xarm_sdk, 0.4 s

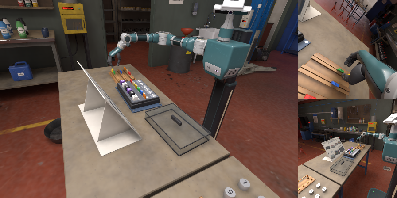R 602 -501 91, -1 1 -100, 100 0 -1, 29, tips 15 25 124, 23 69 125, 6 69 125, -10 40 66, -21 39 60. Base. Camera 939 694 545, -41 -74 -53, -89 46 5
arm.set_servo_cartesian([602.2, -501.0, 91.2, -179.5, -0.4, 89.9])
arm.set_gripper_position(254)
arm.move_thumb(15.1, 25.0, 124.1)
arm.move_index(23.5, 68.7, 125.3)
arm.move_middle(6.5, 68.8, 125.2)
arm.move_ring(-10.0, 39.9, 66.4)
arm.move_little(-21.5, 39.0, 59.5)
base.move(0.0, 0.0, 0.0)

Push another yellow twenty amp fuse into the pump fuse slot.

arm.set_servo_cartesian([611.1, -559.0, 66.5, -179.7, -0.1, 89.8])
arm.set_gripper_position(257)
arm.move_thumb(15.1, 25.0, 124.8)
arm.move_index(23.5, 68.6, 125.3)
arm.move_middle(6.5, 69.0, 125.3)
arm.move_ring(-10.1, 39.9, 66.3)
arm.move_little(-21.3, 39.0, 59.8)
base.move(0.1, 0.0, 0.0)
